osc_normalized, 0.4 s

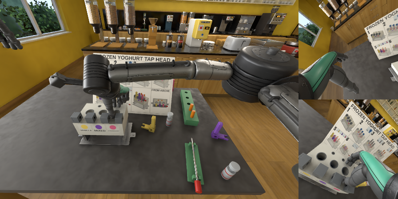R 501 31 141, 4 1 -100, 98 -21 4, 42, tips 15 17 124, 24 74 125, 6 74 125, -10 41 64, -22 40 58. L 579 315 340, 1 0 -100, -100 1 -1, 96, tips 15 12 123, 21 -106 124, 4 -106 125, -13 -107 122, -28 -104 102. Base. Head -12 28. Camera 157 -19 434, 78 -18 -60, -21 -98 3

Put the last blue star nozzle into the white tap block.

[-0.002, -0.005, 0.070, 0.000, 0.000, 0.000, 0.19, -0.005, 0.014, 0.000, 0.000, 0.000, 0.000, 0.000, 0.000, 0.000, 0.000, -0.006, 0.008, 0.003, -0.008, 0.011, 0.000, 0.000, 0.000, 0.000, 0.000, 0.000, -1.00, 0.000, 0.000, 0.000, 0.000, 0.000, 0.000, 0.000, 0.000, 0.000, 0.000, 0.000, 0.000, 0.000, 0.000, 0.000, 0.000, 0.000, 0.000, 0.000, 0.000]
